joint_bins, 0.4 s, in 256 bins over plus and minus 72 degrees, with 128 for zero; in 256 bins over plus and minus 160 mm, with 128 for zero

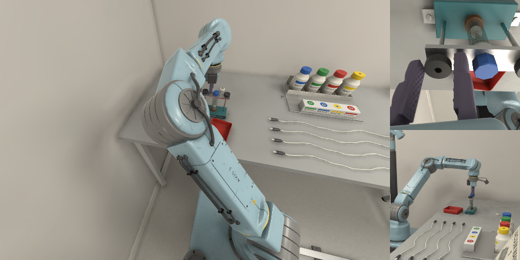R joints -74 46 -84 87 12 106 122, 505 241 125, 0 0 -100, 25 -97 0, 33. Torso joints 370. Camera 13 200 489, 60 12 -79, 20 -98 0

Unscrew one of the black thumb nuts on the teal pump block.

125 142 108 131 133 147 176 118 128
